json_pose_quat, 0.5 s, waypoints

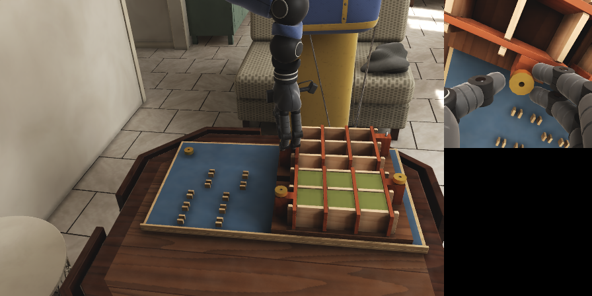R 833 -162 872, 0 0 -100, 95 30 0, 29, tips 0 -27 176, 15 26 179, -15 25 178. Camera 1770 -151 1493, -81 -17 -57, -14 99 -8
{"arm": {"position": [0.833, -0.162, 0.872], "rotation": [0.000, 0.590, 0.807, -0.001], "gripper": 0.029, "thumb": [0.000, -0.027, 0.176], "index": [0.015, 0.026, 0.179], "middle": [-0.015, 0.025, 0.178]}}

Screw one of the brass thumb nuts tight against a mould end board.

{"arm": {"position": [0.836, -0.164, 0.872], "rotation": [0.004, 0.143, 0.990, 0.000], "gripper": 0.030, "index": [0.015, 0.026, 0.178], "middle": [-0.015, 0.026, 0.178]}}
